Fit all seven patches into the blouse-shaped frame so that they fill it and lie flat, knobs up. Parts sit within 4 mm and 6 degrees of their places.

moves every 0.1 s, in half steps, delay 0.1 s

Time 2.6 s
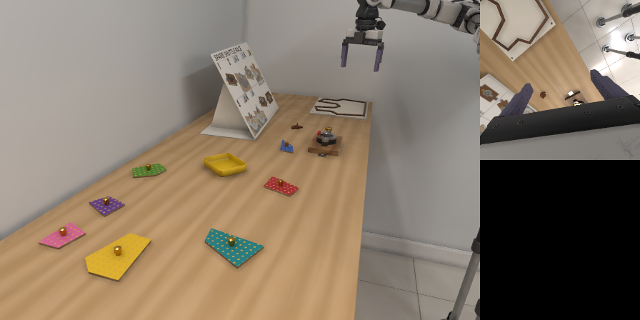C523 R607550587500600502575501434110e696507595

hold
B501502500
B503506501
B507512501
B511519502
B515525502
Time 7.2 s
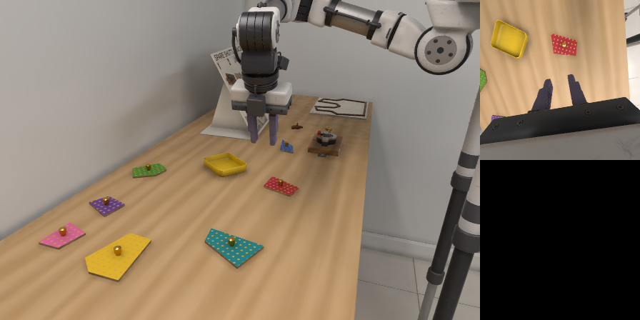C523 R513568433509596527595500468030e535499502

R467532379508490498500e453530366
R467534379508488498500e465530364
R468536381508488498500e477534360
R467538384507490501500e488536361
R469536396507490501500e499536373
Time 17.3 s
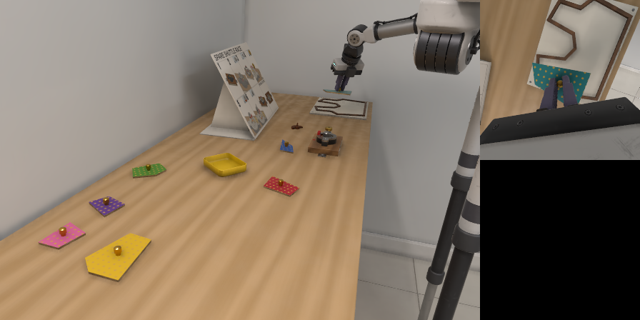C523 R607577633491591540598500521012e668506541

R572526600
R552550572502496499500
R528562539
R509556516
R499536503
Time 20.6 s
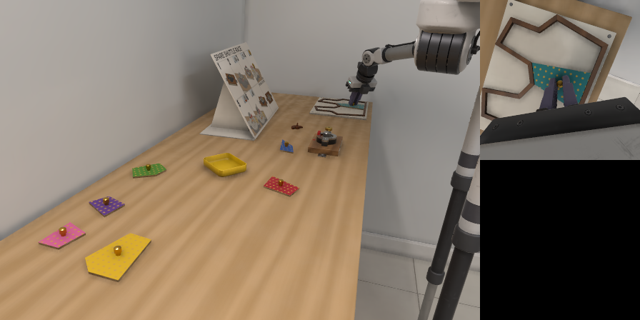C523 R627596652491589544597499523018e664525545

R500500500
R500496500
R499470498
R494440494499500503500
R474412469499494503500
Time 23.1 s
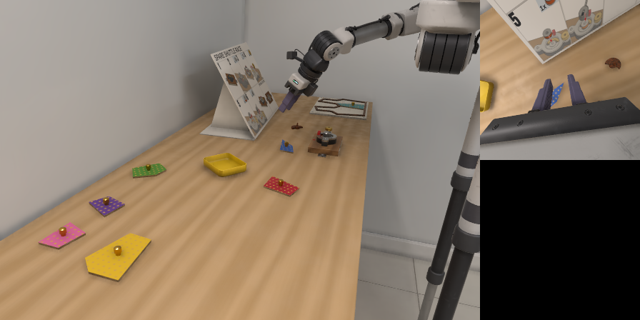C523 R534576537457586528554500584030e640506554

R406500380499478503500e352508525
R406500380499476503500e347510512
R407500382501476502500e348510500
R407500382501476502500
R406500380501476502500
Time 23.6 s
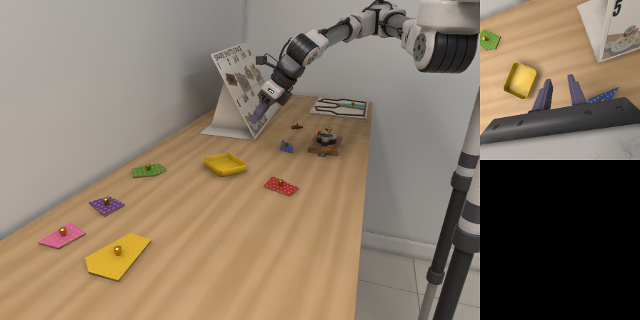C523 R509576506451585519535500594030e601509557

R406500380499476503500
R407502382499478503500
R407502382499478503500
R407502382501476502500
R405502383502476504500e389506426
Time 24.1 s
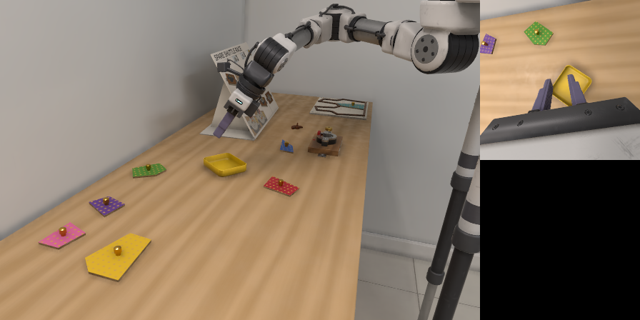C523 R486576478447584509517500598030e572512547

R405502383500478504500
R405500383499478503500
R405502383499476503500
R405502383499476503500
R405502383499476503500e431510398
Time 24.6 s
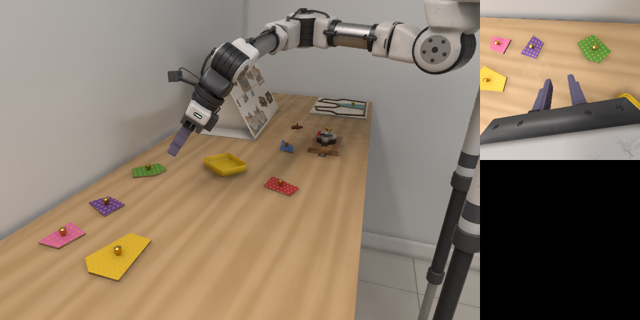C523 R462576447445583498497500600030e546516525

R405502383500476504500e436512389
R403500384500476504500e445516386
R403502384499476503500e452520378
R405506388499478503500e461524369
R418518403499482503500e475528377
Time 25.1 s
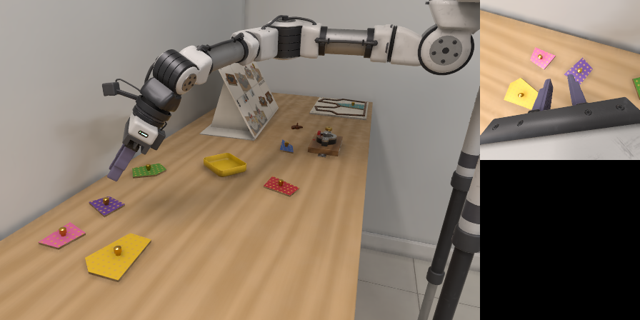C523 R437576416445582486476500597030e530520495

R434532424497484504500
R458540457
R479542482499496503500
R490524499
hold
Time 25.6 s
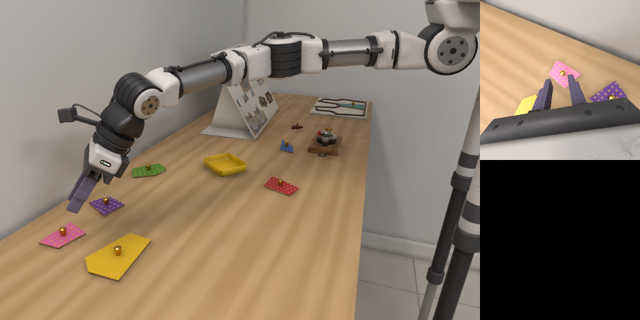C523 R426584401446582480467501594030e526528472

hold
R499500503
hold
hold
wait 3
R488520499501498502500
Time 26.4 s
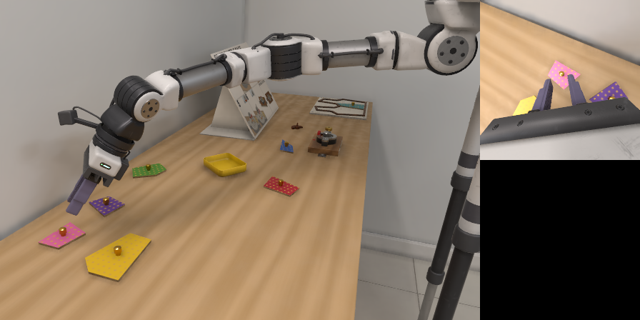C523 R425585402445581480467500594030e526528471

R475540495
R471550493
R476546493
R482538496
R488528495
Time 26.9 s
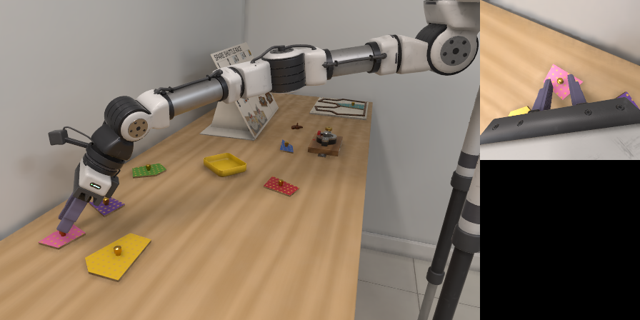C523 R420594400445581480466500594030e527534463

R494514497
hold
hold
hold
R500500500500500500470
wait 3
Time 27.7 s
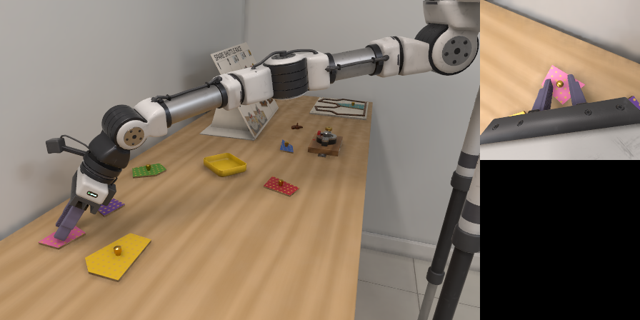C523 R419597400445581480466500594030e527536458

hold
hold
hold
hold
R501496502
R502472504
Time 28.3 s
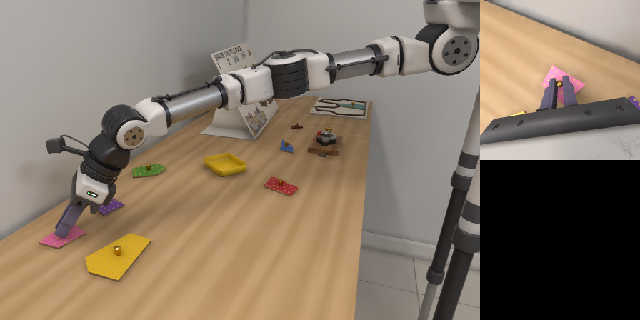C523 R419597400445581480466500594012e527536458

R505442509
R522414532500506500500e488444579
R542406561500510500500
R563424591500514500500
R576452607499516498500
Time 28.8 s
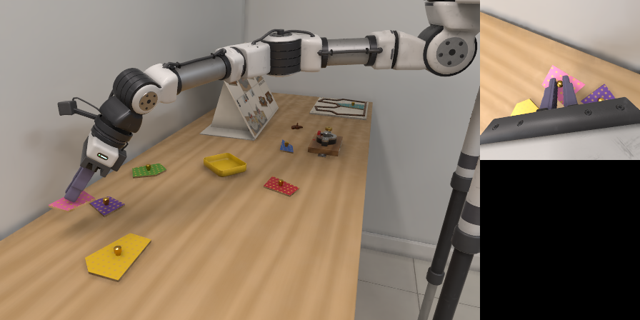C523 R427578411443580484472499596012e526524482

R584480614499518498500
R585492615499518498500
R585498615499518498500
R583498616499518498500e561468613
R584498618502518499500
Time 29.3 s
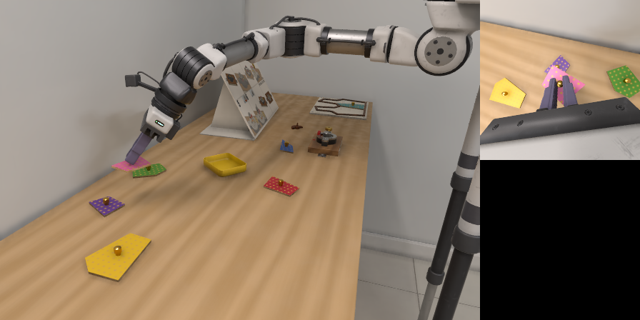C523 R448575441441580492487500599012e539519515

R586500617502518499500
R585500615499520498500
R583500616499520498500
R584498618500518500500e594486581
R584500618500518500500e603484576
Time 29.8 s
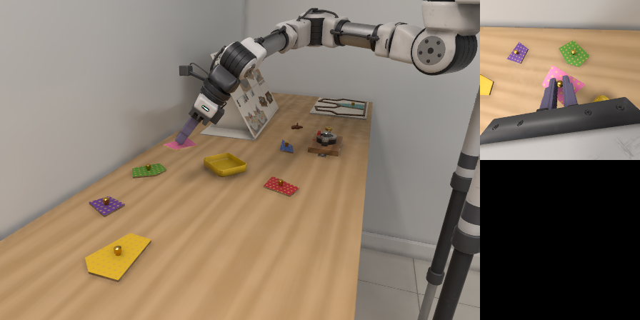C523 R471576471441580502504500600012e560515539

R584500618500518500500e611482570
R586502617499520498500e618490563
R584498618499520498500
R583498616500520500500
R584500618502518499500
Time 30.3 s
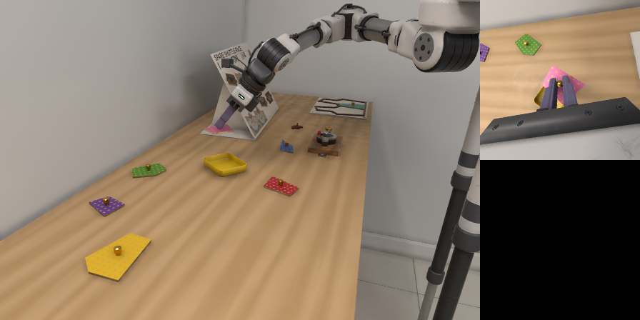C523 R491575498442581511519500598012e584512553

R584500618502518499500
R583500616500518500500
R583500616500518500500
R583500616499518498500
R583500616500518500500
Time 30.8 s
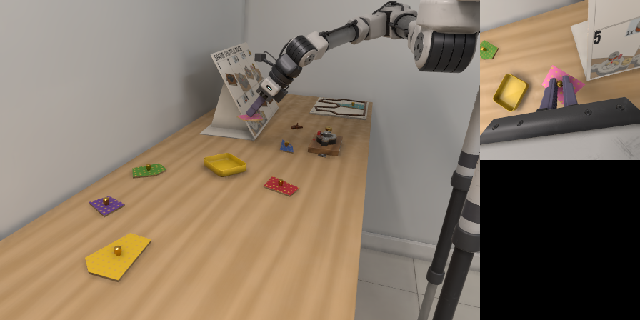C523 R515576531445581521536500593012e626509558

R583500616500520500500
R583502616500520500500
R583500616500518500500
R586500617500518500500
R586500617502518499500
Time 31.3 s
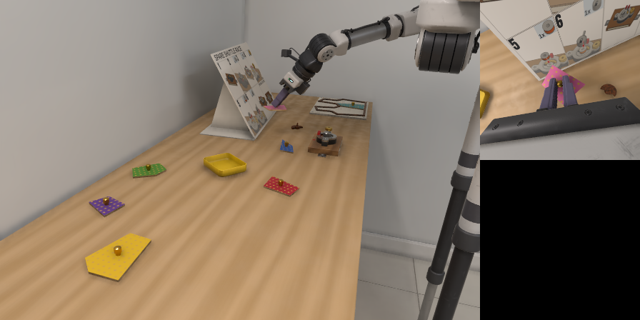C523 R535576558448581529549500587012e649506551

R583502616502520499500
R583502616500520500500
R584502618500518500500
R586502617500518500500
R585502615500518500500e525494479
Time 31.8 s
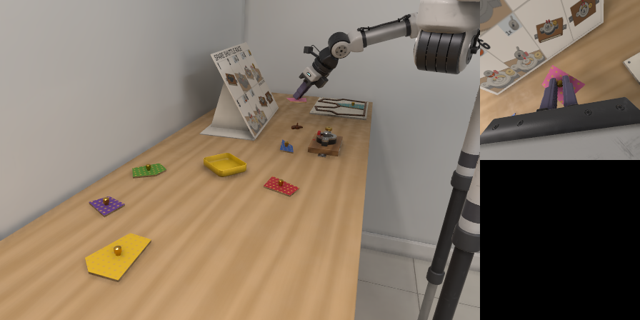C523 R559576591455581538564500577012e667503541

R585502615500518500500
R586500617502518499500
R585502615500520500500
R585506615499520498500e500520504
R582516615499518498500e492528511
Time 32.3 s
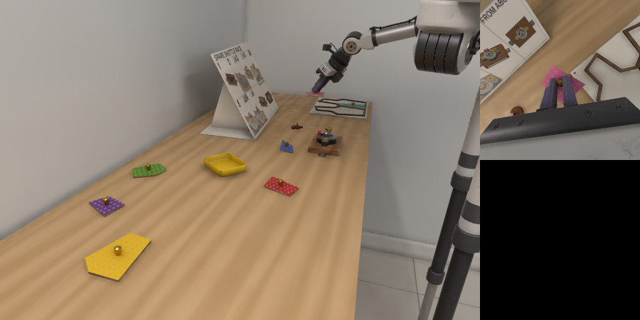C523 R579576618461581544575500566012e671505539

R576532607502516499500e488538516
R556556579502512499500e486546517
R535570547502508499500e489550513
R515564519e491540509
R503548505e494528506
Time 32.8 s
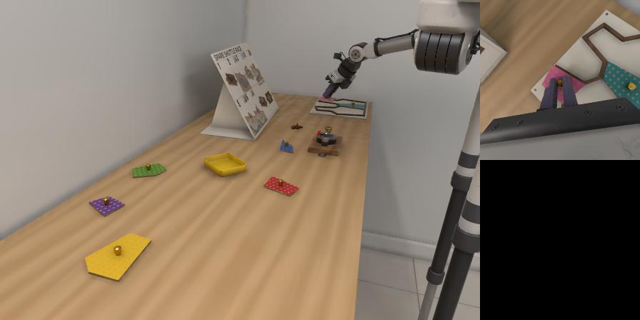C523 R595587639466581548582500558012e668515542

R497524499e494510506
hold
hold
hold
hold
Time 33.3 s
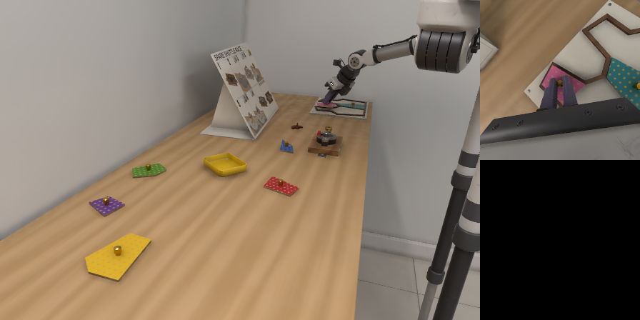C523 R595592639466581548582499558012e667518543

hold
R502498499
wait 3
R500508500
R499516498500502500500
R499518498
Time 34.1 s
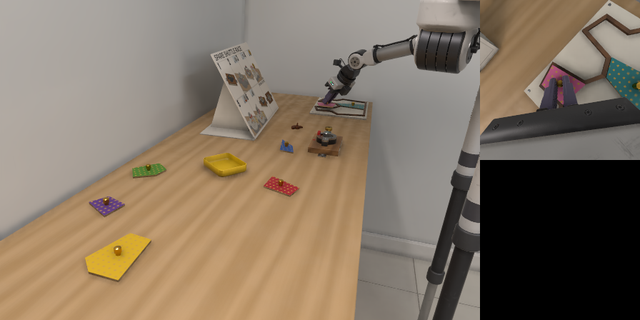C523 R595593639466581548582499558012e667519543

R497514499
R500510500
R500510500
hold
hold
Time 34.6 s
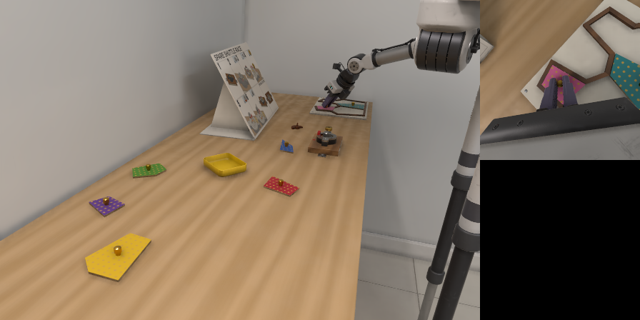C523 R595596639467581549582499557012e667521543

R500502500
hold
R500502500500500500518
hold
hold
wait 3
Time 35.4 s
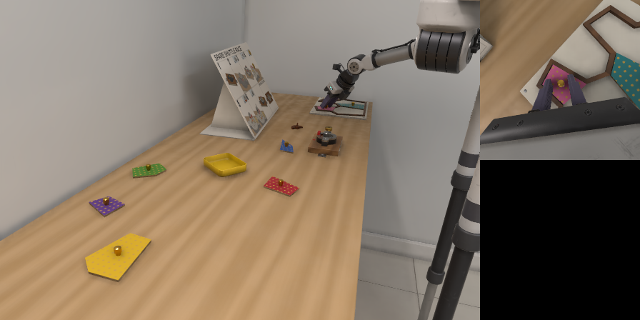C523 R595596639467581549582499557030e667521543

R500496500
R500472500498500501500
R497444495
R482418471498496501500e512444489
R464410442498490501500e517432482
R444428414499486498500e516438480
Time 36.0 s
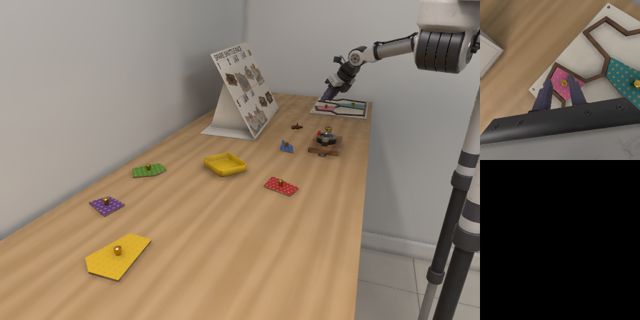C523 R594586636466581548582500558030e669515542

R432460396499484498500e513452482
R423484387497482499500e505462488
R422494385497480499500e497470495
R421498384496480497500
R419500384496480497500
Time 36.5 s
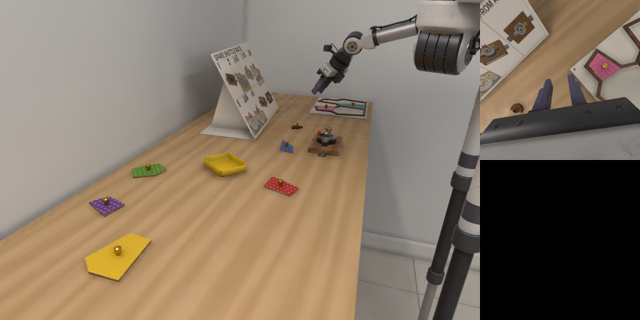C523 R576576611461582542573500569030e671502538

R419500387497482499500
R417500388497482499500e466488521
R415498389497482499500
R413498390498482496500
R414500392498482496500
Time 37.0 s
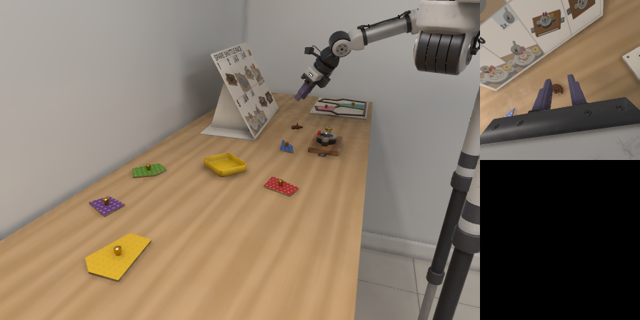C523 R553576579456584532559500581030e661499544

R413500395498480496500
R413500395497480499500
R412500395497482499500
R410500396498482496500e396502536
R408500397498482496500e385500531
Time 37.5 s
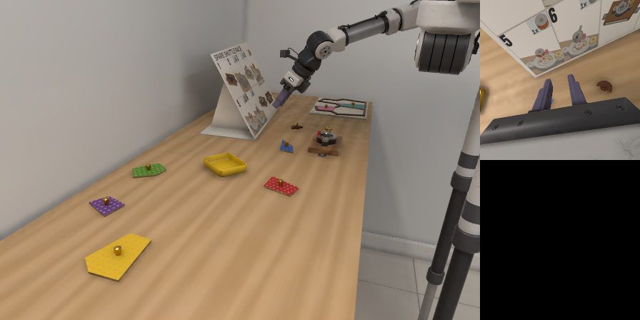C523 R530576551453585523545500589030e639501554

R406500398499482498500e381504524
R407502400499482498500e376508515
R406500403498482496500
R405500404498482496500
R403500405499482498500
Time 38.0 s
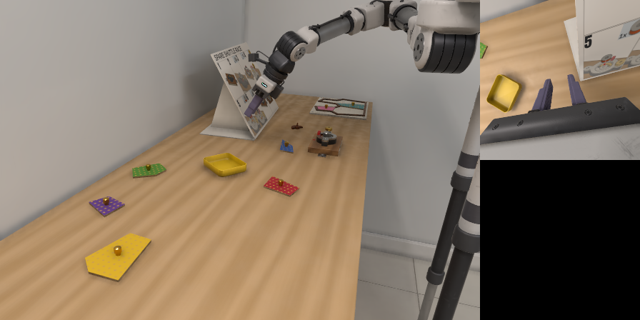C523 R508577528452587516532500595030e614502557

R403502405499482498500
R401502406499482498500e376512469
R399502407501482497500e378510459
R399500409501482497500e382512450
R400502411498482496500e390514444
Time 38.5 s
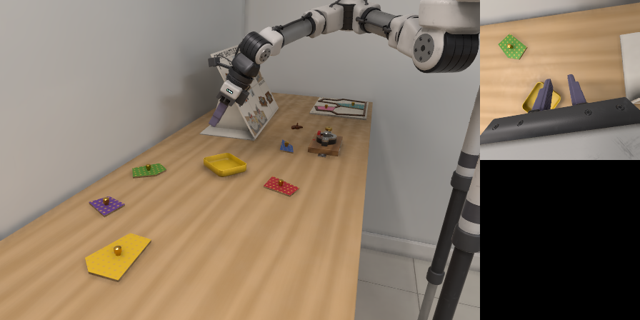C523 R479577501453588507515500599030e574506548

R396500413499482498500e395516436
R398504416499482498500e401520431
R411516428499484498500
R431530444500488500500
R457536466500492500500
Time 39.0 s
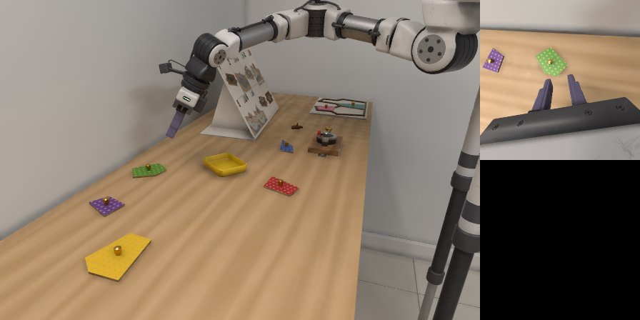C523 R456578481455589500501501600030e554510534

R478534485
R492522498501498502500
hold
hold
R501500502
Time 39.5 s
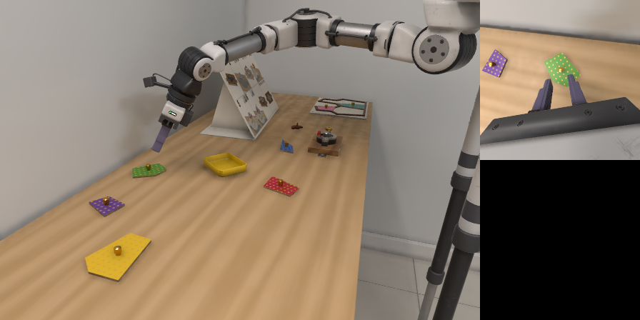C523 R450584476455589498497500600030e548516529

hold
hold
hold
R500502500
hold
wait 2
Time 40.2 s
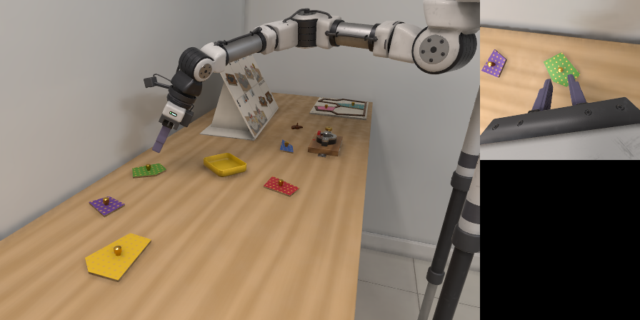C523 R450585477455589498497500600030e549516529

R487520500
R473542501
R468556499e477530474
R470552500502500499500
R479540500
